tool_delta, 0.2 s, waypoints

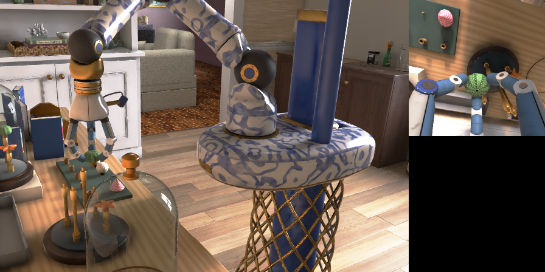R -253 362 889, 0 100 0, 24 0 -97, 34, tips 0 -25 146, 22 13 146, -22 12 146. Base. Camera 547, 1 33 94, 100 -4 0

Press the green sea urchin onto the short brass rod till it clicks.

R502528500500500500485t500512496i484491493m516491493 B500500500
